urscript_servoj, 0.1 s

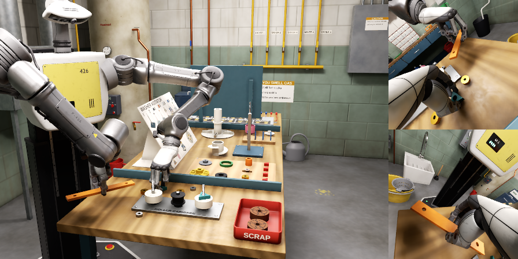R joints 101 37 -128 100 -31 55 48, 425 -79 853, 0 0 -100, -98 20 0, 23, tips 15 30 134, 26 69 135, 7 69 135, -11 47 60. L joints 59 67 -95 133 34 -33 36, 461 135 804, 0 0 -100, -41 91 0, 19, tips 16 -34 134, 25 -70 135, 7 -69 135, -11 -46 60. Torso joints 692. Base. Camera 1366 -557 1324, -70 67 -26, 69 72 -1
servoj([1.7612, 0.6536, -2.2406, 1.7424, -0.5392, 0.9672, 0.8369]) # right
rq_move(199) # right
set_thumb([0.015, 0.030, 0.134]) # right
set_index([0.026, 0.069, 0.135]) # right
set_middle([0.007, 0.069, 0.135]) # right
set_ring([-0.011, 0.047, 0.060]) # right
servoj([1.0367, 1.1701, -1.6652, 2.3254, 0.5953, -0.5756, 0.6251]) # left
rq_move(208) # left
set_thumb([0.016, -0.034, 0.134]) # left
set_index([0.025, -0.070, 0.135]) # left
set_middle([0.007, -0.069, 0.135]) # left
set_ring([-0.011, -0.046, 0.060]) # left
set_torso([0.692])
set_base([0.000, 0.000, 0.0000])

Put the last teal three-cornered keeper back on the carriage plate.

servoj([1.7620, 0.6543, -2.2405, 1.7435, -0.5393, 0.9670, 0.8373]) # right
rq_move(235) # right
set_thumb([0.014, 0.050, 0.128]) # right
set_index([0.024, 0.058, 0.132]) # right
set_middle([0.006, 0.061, 0.132]) # right
set_ring([-0.011, 0.046, 0.061]) # right
servoj([1.0989, 1.1946, -1.6625, 2.3681, 0.6530, -0.5905, 0.6179]) # left
rq_move(245) # left
set_thumb([0.017, -0.044, 0.132]) # left
set_index([0.024, -0.065, 0.134]) # left
set_middle([0.007, -0.064, 0.133]) # left
set_ring([-0.011, -0.046, 0.061]) # left
set_base([0.000, 0.000, -0.0001])
